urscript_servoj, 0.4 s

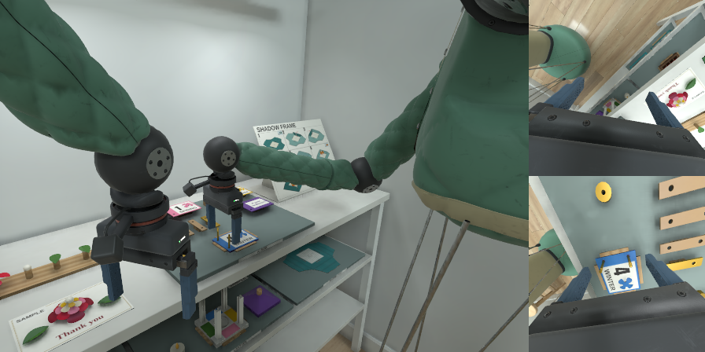R joints 35 19 -61 108 40 -107 167, 599 56 54, 0 -1 -100, 99 -17 0, 97. L joints -52 126 6 139 60 -41 13, 432 374 136, 0 0 -100, 93 36 0, 110. Torso joints 870. Base. Camera 93 570 442, 56 -77 -31, -80 -60 3
servoj([0.6054, 0.3277, -1.0595, 1.8859, 0.7043, -1.8619, 2.9158]) # right
rq_move(31) # right
servoj([-0.9132, 2.1916, 0.1062, 2.4252, 1.0498, -0.7188, 0.2353]) # left
rq_move(0) # left
set_torso([0.870])
set_base([0.000, 0.000, 0.0000])

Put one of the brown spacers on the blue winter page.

servoj([0.6952, 0.3082, -1.0160, 1.7746, 0.7622, -1.8602, 2.8400]) # right
servoj([-0.9146, 2.1919, 0.1070, 2.4246, 1.0497, -0.7186, 0.2356]) # left
set_base([0.000, 0.000, -0.0002])
